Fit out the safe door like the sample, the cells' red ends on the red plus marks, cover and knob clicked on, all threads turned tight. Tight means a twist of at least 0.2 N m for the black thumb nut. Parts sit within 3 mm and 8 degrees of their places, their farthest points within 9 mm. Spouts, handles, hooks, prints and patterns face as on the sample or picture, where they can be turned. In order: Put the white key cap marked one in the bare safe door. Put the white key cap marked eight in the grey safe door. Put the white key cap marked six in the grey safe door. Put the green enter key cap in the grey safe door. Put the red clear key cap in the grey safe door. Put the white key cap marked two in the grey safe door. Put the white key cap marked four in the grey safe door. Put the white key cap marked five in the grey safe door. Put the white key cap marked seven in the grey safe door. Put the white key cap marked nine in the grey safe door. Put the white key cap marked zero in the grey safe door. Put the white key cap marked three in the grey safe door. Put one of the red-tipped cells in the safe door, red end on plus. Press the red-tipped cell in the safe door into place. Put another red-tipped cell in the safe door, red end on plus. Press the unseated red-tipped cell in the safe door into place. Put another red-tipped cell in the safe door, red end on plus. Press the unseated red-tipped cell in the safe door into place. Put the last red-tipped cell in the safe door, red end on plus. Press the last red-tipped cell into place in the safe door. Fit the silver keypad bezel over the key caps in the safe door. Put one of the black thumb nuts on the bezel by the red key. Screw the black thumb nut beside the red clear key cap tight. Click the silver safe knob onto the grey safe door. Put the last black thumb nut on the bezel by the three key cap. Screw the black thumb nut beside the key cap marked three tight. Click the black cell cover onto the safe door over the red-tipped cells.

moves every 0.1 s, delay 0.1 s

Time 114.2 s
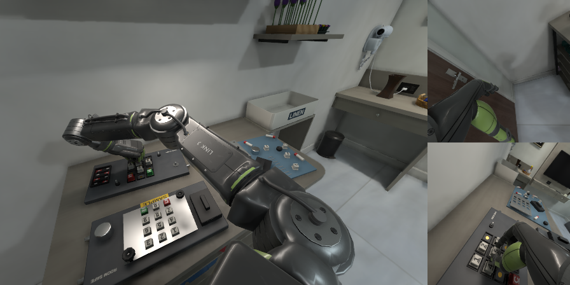C535 R424609366492598520593500538006t515532624i516560625m507545563r490542556l478541551e477551331 L363566188500600499581500441096t515512623i521394624m504394625r487393622l472396602e414562122 E446535

hold
hold
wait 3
R503498501
R504498501
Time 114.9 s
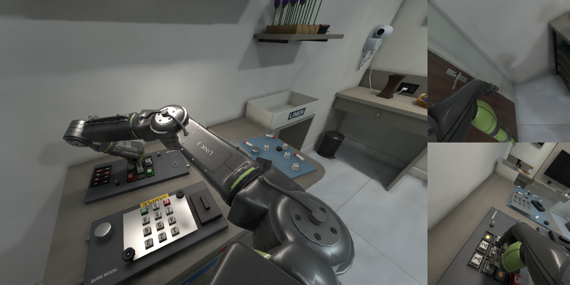C535 R424610366492598520592500538006t515532624i516560625m507545563r490542556l478541551e477552332 L362566188500600500581500441096t515512623i521394624m504394625r487393622l472396602e414562122 E446535

hold
hold
hold
R502501500
